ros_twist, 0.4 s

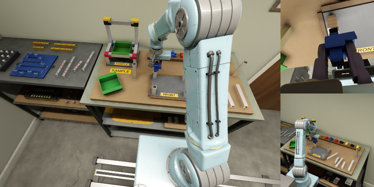R 545 168 143, 0 0 -100, 2 -100 0, 25. Base. Camera 9 192 659, 54 6 -84, 10 -99 0

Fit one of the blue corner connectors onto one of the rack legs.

twist: {linear: {x: -0.001, y: 0.001, z: -0.006}, angular: {x: 0.00, y: 0.00, z: -0.03}}
gripper: {position: 0.016}
cmd_vel: {linear: {x: 0.000, y: 0.000}, angular: {z: 0.000}}
